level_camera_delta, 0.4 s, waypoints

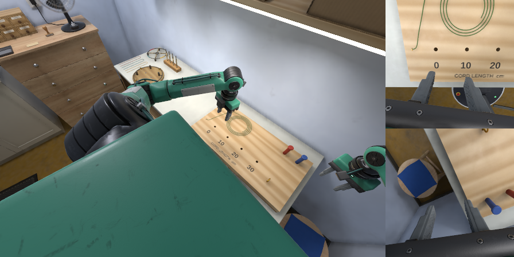R 523 586 160, -1 100 -1, -45 0 89, 50. L 150 573 478, -1 100 0, 52 0 -85, 51. Base. Camera 780, 0 82 57, 100 0 0

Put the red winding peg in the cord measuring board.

R567531468500509500500 L633537449500510500500 B500500500
